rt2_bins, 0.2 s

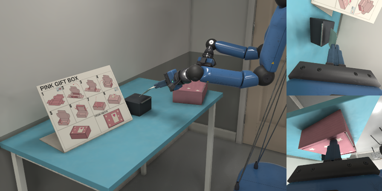R 526 -85 92, 12 58 -80, -98 19 -1, 0. L 623 362 168, 90 -12 -42, 42 -5 91, 0. Base. Camera 16 1783 697, 41 -84 -35, -90 -43 -2

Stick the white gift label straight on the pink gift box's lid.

0 128 128 133 128 128 128 254 122 106 128 128 128 132 255 128 128 128
